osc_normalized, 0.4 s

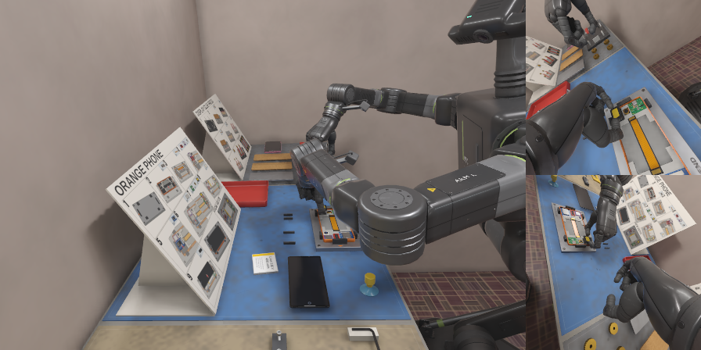R 479 -158 107, 0 0 -100, 55 83 0, 15, tips 17 26 107, 17 68 108, 6 44 74, -10 40 66, -21 39 59. L 470 29 27, -14 -3 -99, -21 98 0, 12, tips 17 -28 107, 18 -64 108, 6 -45 63, -10 -42 56, -22 -42 51. Base. Camera 400 875 470, 25 -90 -37, -97 -25 -5

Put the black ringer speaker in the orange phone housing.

[0.000, 0.000, 0.000, 0.000, 0.000, 0.000, 0.68, 0.000, 0.000, 0.000, 0.000, 0.000, 0.000, 0.000, 0.000, 0.000, 0.000, 0.000, 0.000, 0.000, 0.000, 0.000, 0.000, 0.009, -0.031, 0.005, 0.045, 0.000, 1.00, 0.000, 0.000, 0.000, 0.000, 0.000, 0.000, 0.000, 0.000, 0.000, 0.000, 0.000, 0.000, 0.000, 0.000, 0.000, 0.000, 0.000, 0.000]
